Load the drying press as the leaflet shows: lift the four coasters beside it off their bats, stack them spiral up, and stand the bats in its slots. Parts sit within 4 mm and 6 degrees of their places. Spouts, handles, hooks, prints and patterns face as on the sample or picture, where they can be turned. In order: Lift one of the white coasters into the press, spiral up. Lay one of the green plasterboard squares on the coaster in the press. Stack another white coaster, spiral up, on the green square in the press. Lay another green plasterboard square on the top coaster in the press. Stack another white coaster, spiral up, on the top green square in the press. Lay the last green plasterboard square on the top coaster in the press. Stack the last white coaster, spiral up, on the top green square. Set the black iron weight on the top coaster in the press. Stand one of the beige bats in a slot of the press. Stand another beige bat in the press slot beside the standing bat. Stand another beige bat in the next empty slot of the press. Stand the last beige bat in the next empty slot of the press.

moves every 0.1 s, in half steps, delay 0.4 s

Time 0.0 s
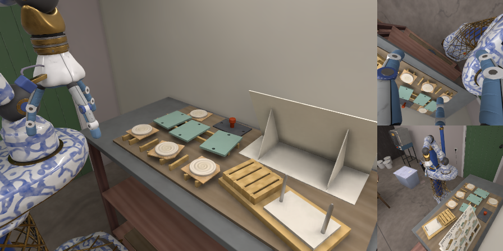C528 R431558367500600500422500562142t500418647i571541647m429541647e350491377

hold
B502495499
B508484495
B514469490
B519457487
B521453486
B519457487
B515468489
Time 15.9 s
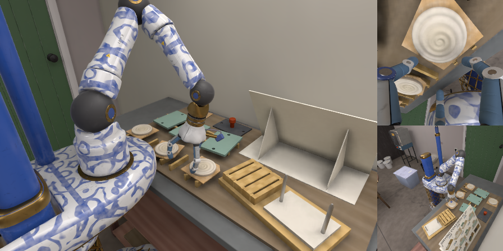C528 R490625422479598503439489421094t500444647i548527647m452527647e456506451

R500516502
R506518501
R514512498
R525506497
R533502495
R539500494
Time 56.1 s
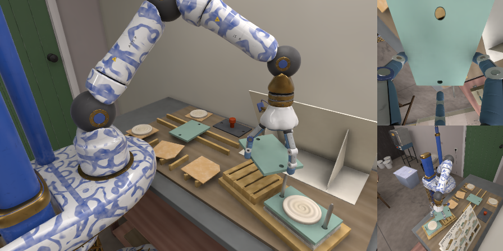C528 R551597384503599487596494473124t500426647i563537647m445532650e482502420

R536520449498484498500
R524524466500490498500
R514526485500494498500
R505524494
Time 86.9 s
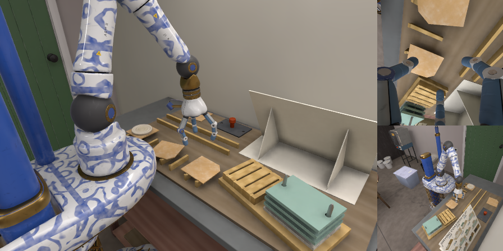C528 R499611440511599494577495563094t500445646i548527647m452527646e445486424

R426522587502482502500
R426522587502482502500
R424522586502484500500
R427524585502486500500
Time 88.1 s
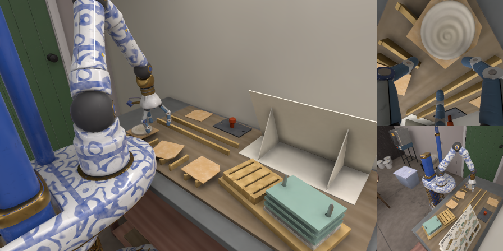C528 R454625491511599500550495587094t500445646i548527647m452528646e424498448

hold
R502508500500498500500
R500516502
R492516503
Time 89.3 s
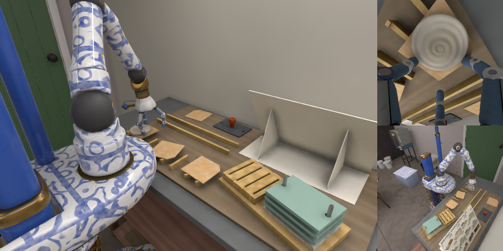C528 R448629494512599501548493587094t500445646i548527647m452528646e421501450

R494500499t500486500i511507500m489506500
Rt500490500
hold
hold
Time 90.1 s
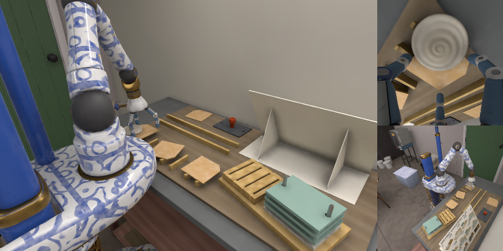C528 R440629494512599501548493587119t500432647i559534647m442533647e416500449

R478504500
R484510500t500503500i498499500m503498500
R490508499t500509500i493496500m507496500
R494502499t500512500i490494500m511494500
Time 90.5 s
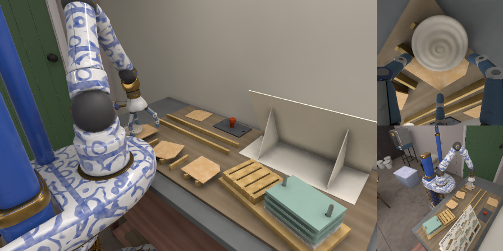C528 R439629494511599501548493587120t500432647i559534647m441534647e416500449

Ri491495500m505497500
R498500500t500495500i502500500m504497500
R498500500t500497500i498496500m502498500
Rt500502500i494494500m507496500
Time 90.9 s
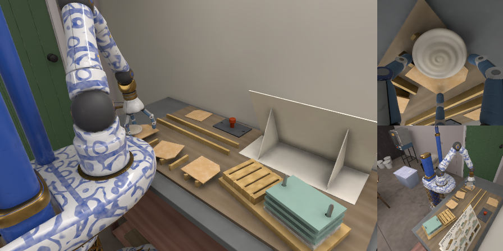C528 R435630494512599501549493587114t500435647i557533647m444532647e414501449

R498498500i492495500
Rt500508500i490494500m508496500
Rt500509500i491493500m506497500
Ri492492500m505497500
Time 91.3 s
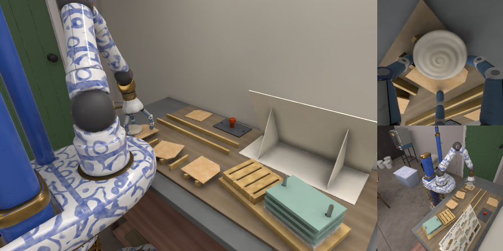C528 R435631493512599501549493587106t500436647i554532647m451528646e413501449

Ri493490501
R500490500
R502480498t500507501i494490501m499500500
R511482489t500506501i495491500m498501500
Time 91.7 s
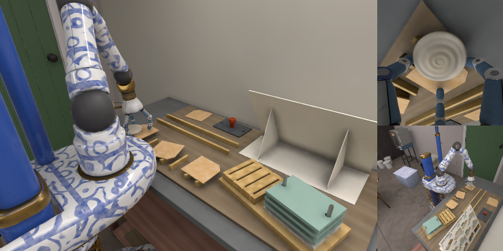C528 R434630493512599501549493587096t500438646i550532646m459524647e413501449

R522490480t500505500i496492500m497502500
R542492462t500504500i497493500m497502500
R560490444t500505500i496493500
R574486431t500507501i494492500m501500500
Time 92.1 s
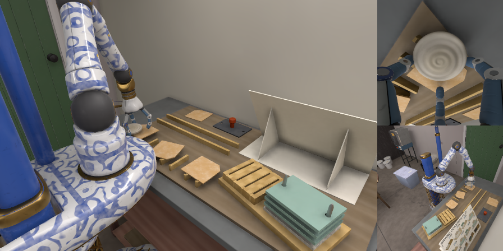C528 R434628493511599501549493587095t500438646i550532647m461522647e413500448

R580484426t500508501i492491500m503499500e542474468
R583482424i492490500m503498500e542474464
R583478424498502498500e544474461
R583476424
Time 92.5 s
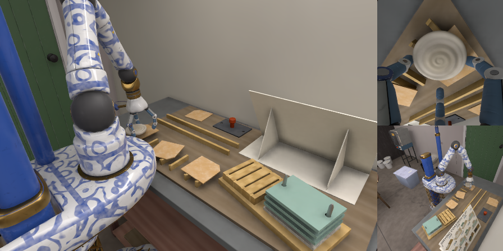C528 R441627487511599501549493587098t500437646i551531647m458524647e419496444

R583476424t500507500i494491500m499500500
R583476422t500506500i495492500m498501500
R585476423498500498500i495493500
R585474425t500505500m498502500
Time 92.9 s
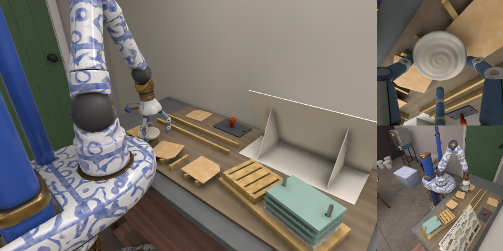C528 R460623470511599501549493587096t500438647i551531647m461523647e429490436

R583474424i495493500
R583474424498500498500t500506500m499500500
R585474425t500507501i494492500m501499500
R585474425t500508501i493491500m502499500
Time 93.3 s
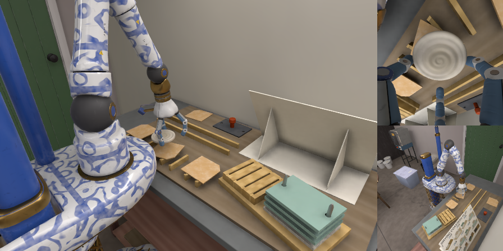C528 R477618454512599501549493587097t500437646i551531647m460523647e438486426

R585474425i492491500
R585474425498500498500m502499500
R585474425i493491500
R585474425t500507500i494492500m499500500
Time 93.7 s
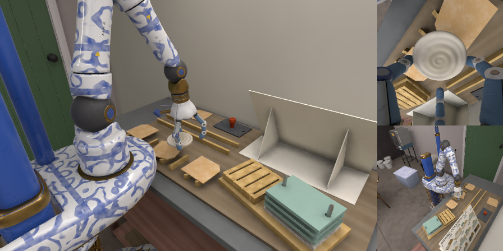C528 R494612438513599501549493587097t500437646i551531646m458524647e445483416

R585474425498502496500t500506500i495492500
R585476425t500505500i495493500m498501500
R583478424i496494500m498502500e546516501
R583478424e552520500
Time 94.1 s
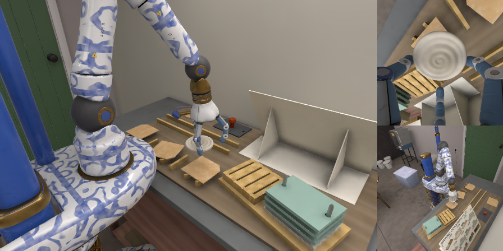C528 R511607421513599501549493587096t500438647i551531646m461523647e450484411

R582480426i495493500m499501500e555522494
R583482424500500498500t500507501i493492501m501499500e560526488
R585484425t500508501i492491501m502498500
R585486425m503498500
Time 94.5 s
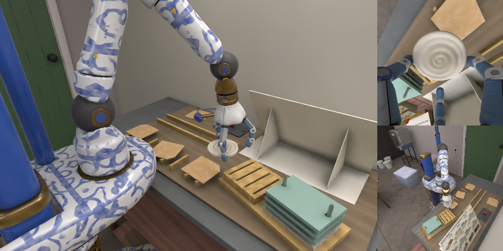C528 R528602405514599500550493587097t500437646i552531646m459524647e459486410

R583492422i492491500
R583498422498500496500
R580506426
R571520435t500507500i494492500m499501500
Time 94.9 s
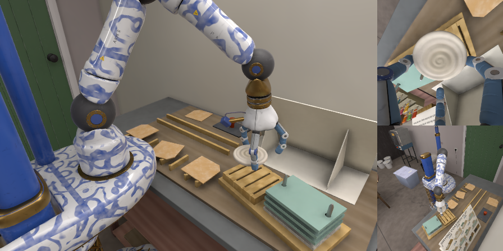C528 R546598389514599500549493587097t500438647i551531647m459524647e472491408

R560536446t500506500i495492500m498501500
R542544462t500505500i496493500m497502500
R527546475
R513540489
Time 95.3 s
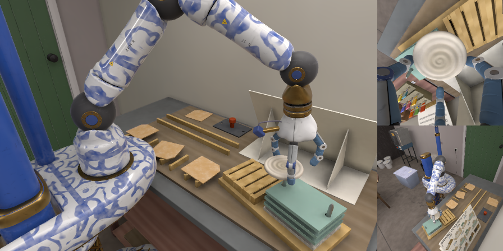C528 R563597373515599499549493587095t500438647i551531647m461522647e486501401

R506532497500500498500t500507500i493492500m501499500
R500518500t500508501i491491500m503498500
hold
hold
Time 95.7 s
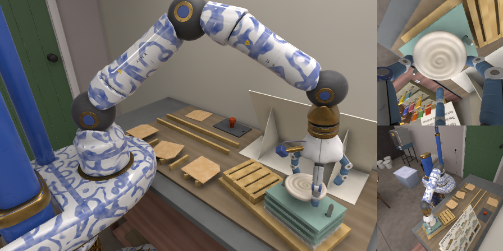C528 R573606364515599499549493587098t500437646i552531646m459524647e496511395

Rt500507500i493492500m499500500
Rt500506500i495492500m498501500
Rt500505500i495493500m497502500
Ri496494500
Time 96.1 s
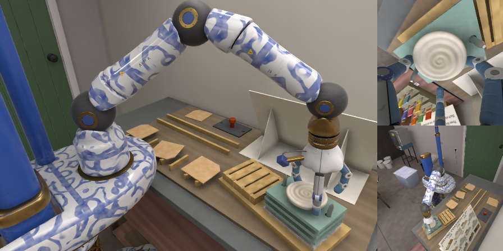C528 R573610363516599499549493587096t500438647i551531646m460523647e498513395

hold
Rt500506500i494493500
Rt500507501i493491501m502499500
Rt500508501i492491501
Rm503498500
R500500500e503504506
R500504500i492490500
R502508500502500502500t500504500i496495500
R502510500t500500499i499500500m499501500
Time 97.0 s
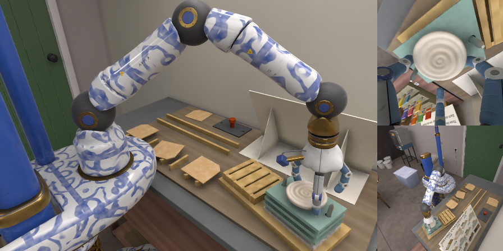C528 R573610364516599499549493587097t500438647i551531647m459524647e498513395

R502508500t500499500i501501500m498501500
Rt500499500i502501500m497502500
R500498500t500498500i502500500m497502500
Rt500497500i503501500m497502500
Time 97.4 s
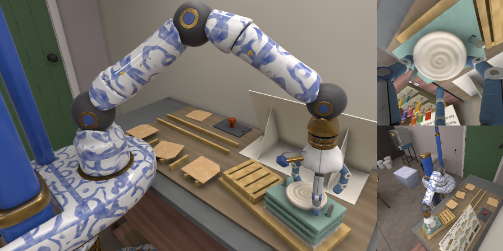C528 R574611364515599500549493587095t500438647i551531647m461522647e498514395

Rt500494500i507503500m489506500
Rt500494500i508504500m483510500
Rt500498500i505502500
Rt500501500i501500500
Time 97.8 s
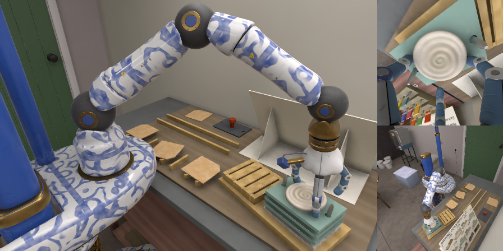C528 R574612364515599500549493587100t500436646i553533647m459524647e499515395

Ri499498500
R500496500t500499500i500499500m497501500
R498484500i501500500m498501500
R494478503
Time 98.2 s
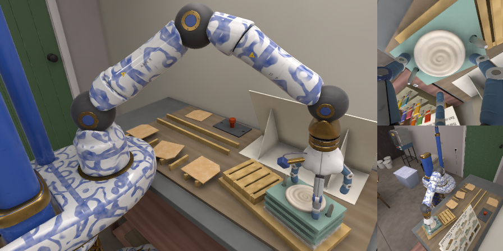C528 R574612364515599500549493587121t500430646i560536647m444533647e499515395

R485482510
R473488523t500506500i496498500m503498500
R453490543500500502500t500512500i491495500m508495500
R437490560t500512500i490494500m510494500
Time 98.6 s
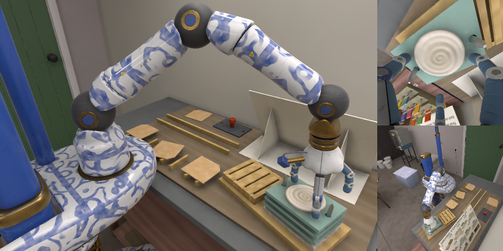C528 R574611364515599500549493587123t500430646i560535647m440535647e499514395

R430492575t500508500i490494500m510494500
R431496583500500504500t500504500i490494500m510495500
R434498589t500503500i490494500m510494500
R438500594499498506500t500505500i490494500m510494500e453472547
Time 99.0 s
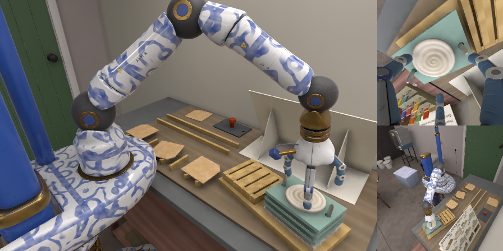C528 R568608368515599500549493587115t500436647i557533647m443533647e494508398

R443502597t500507500i490494500m510494500e457478548
R449504601501498506500t500509500i490494500m510494500e461484544
R453506602t500509500i489494500m511494500
R455508602499500506500t500512500i489494500m511494500
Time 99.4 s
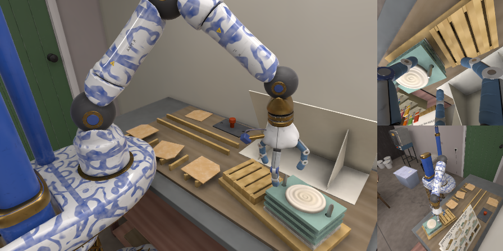C528 R554607385514599500549493587090t500444647i544526647m455526647e482498407

R461508604499500506500t500512500i495497500m505497500
R466510607t500512500i496498500m504498500
R469512605502498504500t500501500i497498499m503498499
R472512608502498504500t500503499i492495498m509495498
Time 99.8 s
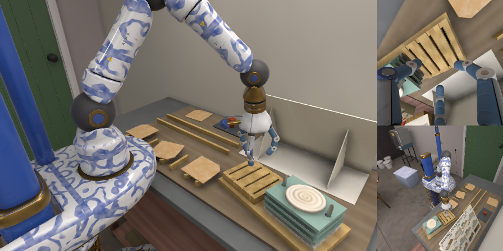C528 R543608406511599500548494587065t500454647i533519647m467519647e474494416

R476512608502498504500t500504500i499500500m501500500
R480514609500498504500t500503500i498499500m502499500
R486514611500498504500t500500501i503502501m497502501e494530558
R490516612502500504500t500502500e498536558
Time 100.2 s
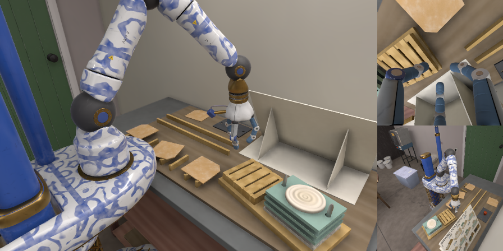C528 R535610429508600500548496588046t500466647i526515647m474515647e468495425

R496518610502500504500
R502518609
R510520610502498502500
R519520609502498502500
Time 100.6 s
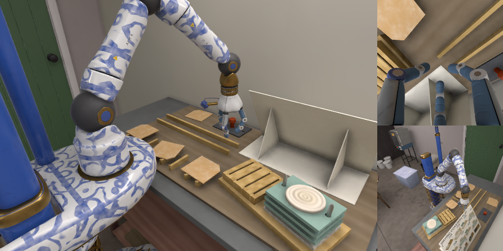C528 R531613452505600499547498588040t500469647i523513646m477513646e467499436

R529520606
R538520599502500502500
R545520585
R545518565
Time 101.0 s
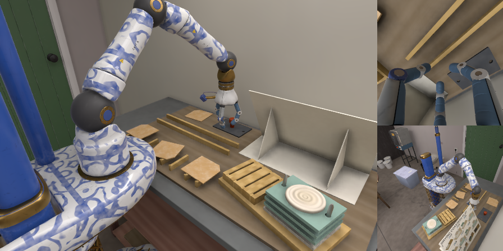C528 R531617475503600499547499588042t500471646i525514647m475514647e468509448

R536512544
R524506525
hold
R504500500
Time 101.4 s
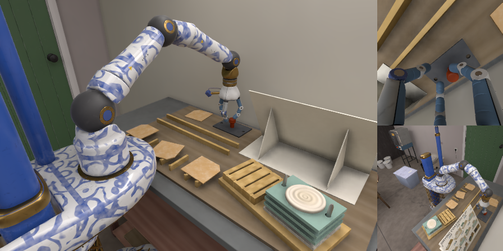C528 R538621496501600499547500588042t500471646i525514647m475514647e475526456

hold
hold
hold
R502510500
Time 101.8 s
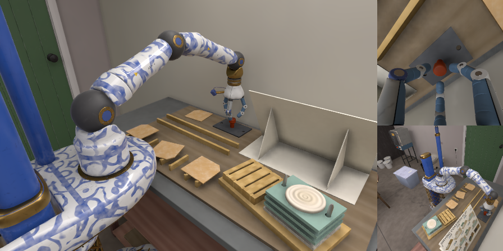C528 R543623503501600500547500588042t500471646i525514647m475514647e480535458

R502520502500498500500
R502524502
R500522500t500502500i497498500m503498500
R500516498t500508500i493496500m507496500
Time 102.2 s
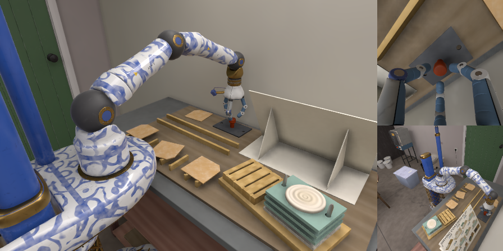C528 R543623503502600500547499588042t500471646i525514647m475514647e480535457

R500508500t500512500i489494500m511494500
R500504500t500512500i489494500m511494500
R500504500t500503500i498499499m502499499
R500506500t500508495i488493493m511493493
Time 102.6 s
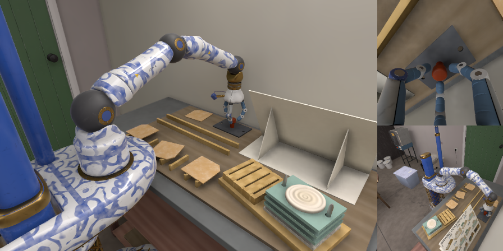C528 R543628503501600500546499589039t500472646i524514647m476514647e481538458

R500508500t500516490i479487485m521487485
R500506500t500520488i474484482m526485482
Rt500519490m525486484
Ri476485484
